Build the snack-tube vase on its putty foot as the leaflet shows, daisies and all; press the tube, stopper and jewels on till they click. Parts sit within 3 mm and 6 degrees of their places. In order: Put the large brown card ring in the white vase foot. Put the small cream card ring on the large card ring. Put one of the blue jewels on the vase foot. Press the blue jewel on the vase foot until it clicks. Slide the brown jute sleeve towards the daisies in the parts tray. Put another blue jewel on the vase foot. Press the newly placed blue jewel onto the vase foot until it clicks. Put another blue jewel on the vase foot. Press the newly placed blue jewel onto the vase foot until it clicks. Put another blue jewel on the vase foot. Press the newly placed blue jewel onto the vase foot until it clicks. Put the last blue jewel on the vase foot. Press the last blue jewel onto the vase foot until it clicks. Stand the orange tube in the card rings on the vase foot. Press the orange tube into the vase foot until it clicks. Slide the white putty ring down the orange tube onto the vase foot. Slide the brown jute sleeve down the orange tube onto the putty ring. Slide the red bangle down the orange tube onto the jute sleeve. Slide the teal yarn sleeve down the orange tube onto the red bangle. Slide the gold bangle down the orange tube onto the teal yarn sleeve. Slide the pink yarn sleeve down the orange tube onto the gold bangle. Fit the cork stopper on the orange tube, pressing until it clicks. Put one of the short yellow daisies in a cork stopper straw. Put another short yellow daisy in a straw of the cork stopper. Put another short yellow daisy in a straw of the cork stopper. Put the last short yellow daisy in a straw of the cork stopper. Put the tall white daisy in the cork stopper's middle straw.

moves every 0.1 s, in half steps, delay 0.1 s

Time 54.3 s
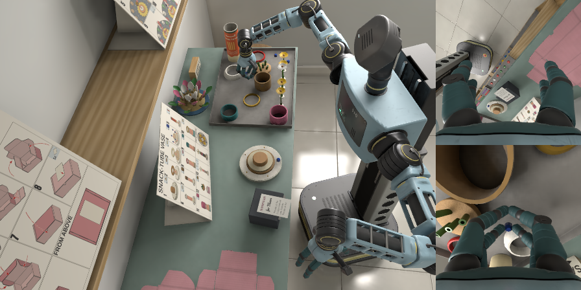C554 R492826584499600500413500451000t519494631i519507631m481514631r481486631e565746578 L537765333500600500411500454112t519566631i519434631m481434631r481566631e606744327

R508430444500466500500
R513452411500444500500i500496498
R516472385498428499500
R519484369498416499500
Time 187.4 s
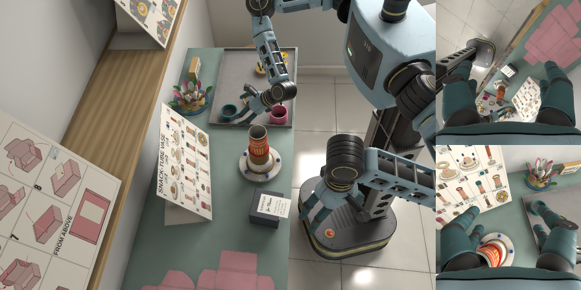C554 R484776483431567528537500593093t518446631i519555631m481554631r481446631e511695529 L538704342500600500411500454112t519566631i519434631m481434631r481566631e607682336

R459580612503528503500
R459580612503528505500
R461580611503528505500e513538516
R462582609503528505500
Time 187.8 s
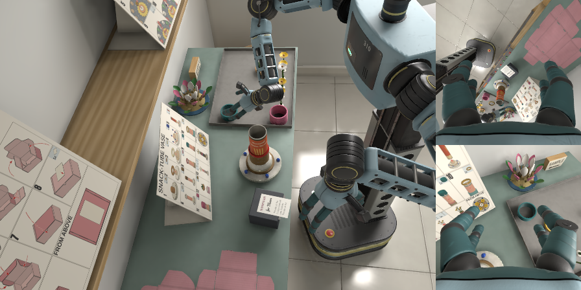C554 R477790502436565540552499585093t518446631i519555631m481555631r481446631e513701536 L538704342500600500411500454112t519566631i519434631m481434631r481566631e607682336

R463584608503526508500
R463588605503524508500
R467592598503522508500
R474588577502518507500
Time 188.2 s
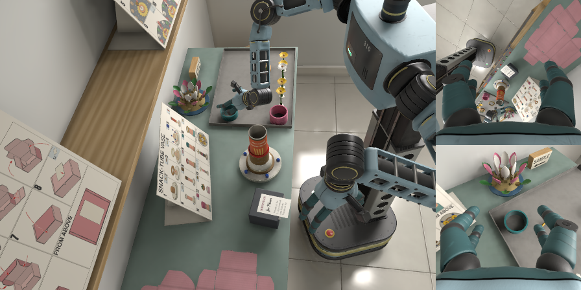C554 R470804520440561552565499576093t518446631i519555631m481555631r481446631e516709537 L538704342500600500411500454112t519566631i519434631m481434631r481566631e607682336

R483576551502512504500
R492550528500506503500
hold
hold
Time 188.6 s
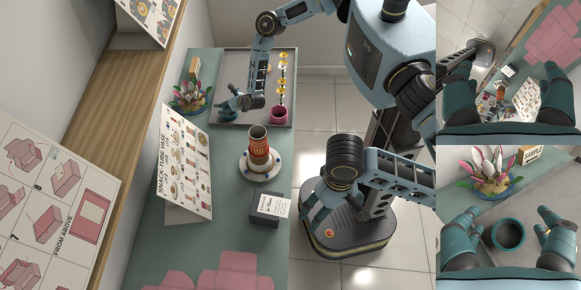C554 R467817531444559558571499570093t518446631i519555631m481555631r481446631e520720533 L538704342500600500411500454112t519566631i519434631m481434631r481566631e607682336

hold
hold
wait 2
R501500498
hold
